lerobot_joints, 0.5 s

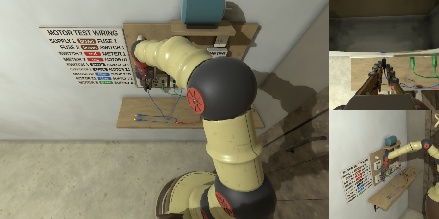R joints -26 10 22 81 -7 54 32, 625 266 183, 24 0 -97, -2 -100 -1, 12. Torso joints 120. Base. Camera 46 191 742, 59 -3 -81, -4 -100 0
{"j1.pos": -26.4, "j2.pos": 9.8, "j3.pos": 22.2, "j4.pos": 81.3, "j5.pos": -7.4, "j6.pos": 54.1, "j7.pos": 31.6, "grip.pos": 9, "t1.pos": 120.2, "forward.pos": 0.0, "left.pos": 0.0, "turn_left.pos": 0.0}

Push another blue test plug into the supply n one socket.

{"j1.pos": -26.2, "j2.pos": 10.4, "j3.pos": 22.2, "j4.pos": 80.6, "j5.pos": -7.8, "j6.pos": 53.2, "j7.pos": 31.5, "grip.pos": 0, "t1.pos": 120.2, "forward.pos": 0.2, "left.pos": 0.0, "turn_left.pos": 0.0}
